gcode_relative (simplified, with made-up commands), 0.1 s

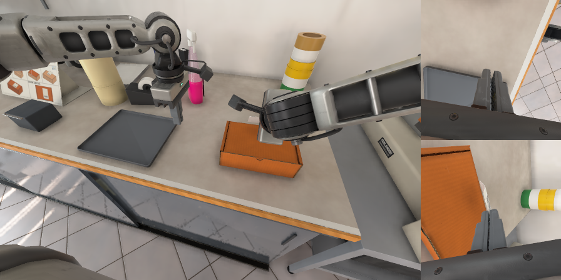R 498 -38 184, 79 5 -61, 61 4 79, 0. L 449 199 172, 0 0 -100, -100 0 0, 4. Base. Head 14 46. Camera 118 20 459, 68 17 -72, 25 -97 0

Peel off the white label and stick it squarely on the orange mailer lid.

T1 G91 G1 X0.7 Y1.0 Z0.0 A0.0 B0.0 C0.0 S0.0
T2 G91 G1 X-0.2 Y0.8 Z0.0 A0.0 B0.0 C0.0 S7.0
M100 (base) 0.0 0.0 -0.4
